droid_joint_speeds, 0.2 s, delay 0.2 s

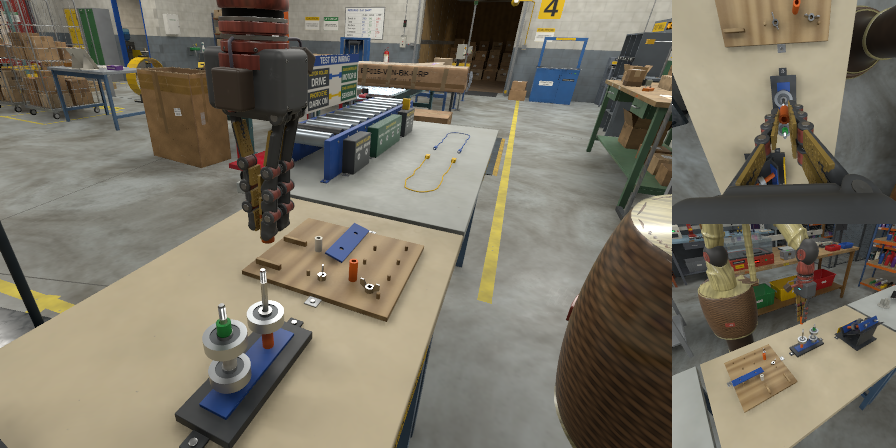R joints -42 17 29 86 0 47 -68, 477 397 208, 1 0 -100, -94 -34 -1, 14. Torso joints 329. Base. Camera 145 611 396, 63 -63 -45, -70 -72 3

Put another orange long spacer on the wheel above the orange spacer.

[0.00, 0.03, 0.03, 0.00, 0.00, -0.06, 0.00, 0.94, 0.000, 0.000, 0.000, 0.00]
